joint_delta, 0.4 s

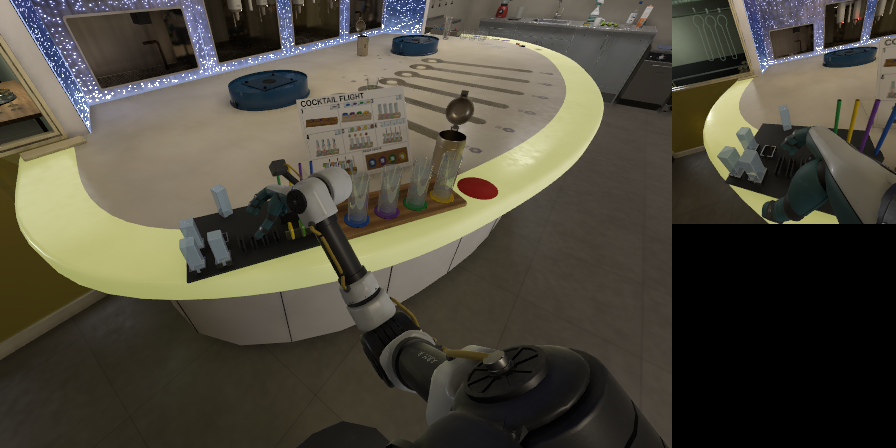R joints 28 15 107 36 -81 42, 578 -200 152, 19 68 -71, 97 -26 0, 77, tips 15 1 125, 23 93 126, 6 93 126, -10 40 66, -21 39 60. Torso joints 405. Base. Head -36 41. Camera 56 -61 595, 61 -43 -67, -58 -81 0

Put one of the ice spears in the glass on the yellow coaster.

R490518513517506509499t500500500i500500500m500500500l500500500 B547542500 E501500
